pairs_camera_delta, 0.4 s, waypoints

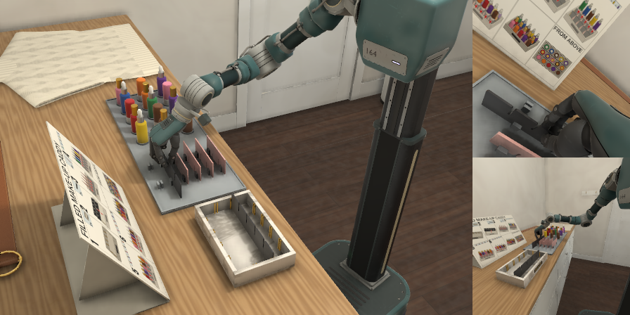R -198 11 1412, -2 80 60, -91 24 -35, 1, tips 15 39 125, 24 54 126, 7 54 126, -10 40 66, -22 39 59. Base. Camera 913, 2 -80 -60

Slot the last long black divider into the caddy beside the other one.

position x=+4 y=-34 z=-32 grip=-1 thumb thumb_x=+1 thumb_y=+11 thumb_z=-4 index index_x=-1 index_y=-5 index_z=-2 middle middle_x=-1 middle_y=-4 middle_z=-3 ring ring_x=+0 ring_y=+0 ring_z=-5 little little_x=+1 little_y=+0 little_z=-3 | base forward=+0 left=+0 turn_left=+0.0
